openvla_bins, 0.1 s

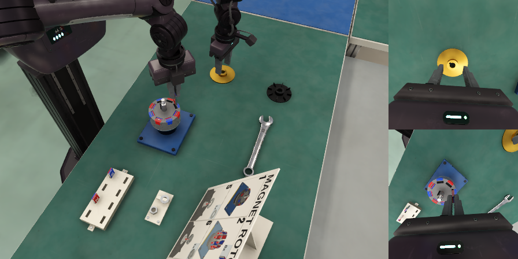R -55 -102 870, 1 57 82, 92 -33 22, 4. L 100 -221 1085, 1 57 82, -57 68 -46, 48. Base. Camera 812, -1 -57 -82

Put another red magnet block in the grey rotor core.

128 128 129 128 128 128 1 128 128 128 128 128 128 112 128 128 128
